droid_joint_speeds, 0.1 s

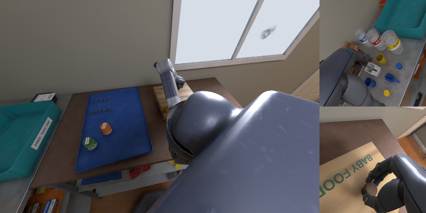R joints 61 42 -18 85 -21 -105 52, 338 -633 167, 1 0 -100, -28 -96 0, 20, tips 16 29 124, 24 62 125, 6 65 126, -10 42 56, -22 42 51. L joints 78 82 -52 112 74 -98 32, 429 355 346, 0 0 -100, -99 -15 0, 96, tips 15 12 123, 21 -106 124, 4 -106 125, -13 -107 122, -28 -104 102. Torso joints 622. Base. Head -56 47. Camera 78 -66 662, 38 -56 -73, -83 -56 0

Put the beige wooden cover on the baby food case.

[0.05, -0.09, 0.03, -0.06, -0.09, 0.07, 0.10, 0.95, 0.000, 0.000, 0.000, 0.000, 0.000, 0.000, 0.000, 0.000, 0.000, 0.000, 0.000, 0.000, 0.000, 0.000, 0.000, 0.00, 0.00, -0.01, -0.01, 0.00, 0.00, -0.01, 0.00, 0.000, 0.000, 0.000, 0.000, 0.000, 0.000, 0.000, 0.000, 0.000, 0.000, 0.000, 0.000, 0.000, 0.000, 0.000, 0.000, 0.000, 0.000, 0.00, 0.00, 0.00]
